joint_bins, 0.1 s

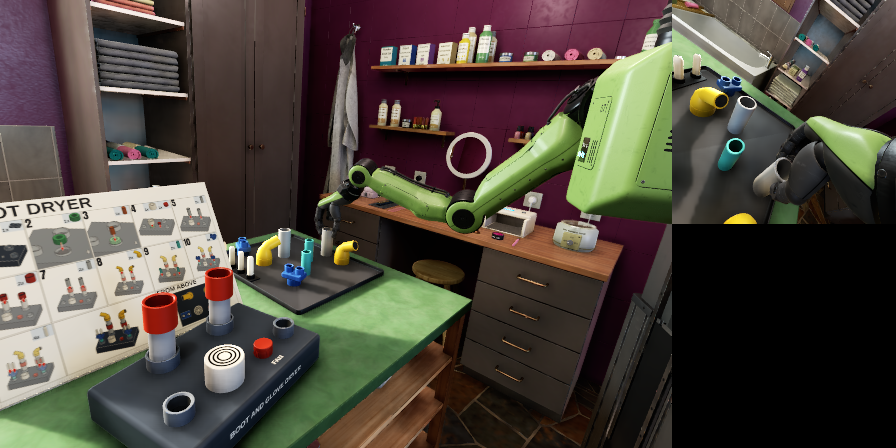R joints 34 15 74 -74 21, 654 -317 80, 0 0 -100, 90 -44 0, 31, tips 15 23 125, 24 68 126, 6 69 125, -10 40 66. Torso joints 767. Base. Camera 350 688 431, 26 -92 -30, -95 -29 7

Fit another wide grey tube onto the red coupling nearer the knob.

128 128 128 128 128 53 129 139 126 127 122 126 128 125 126 128 128 127 128 128 128 128
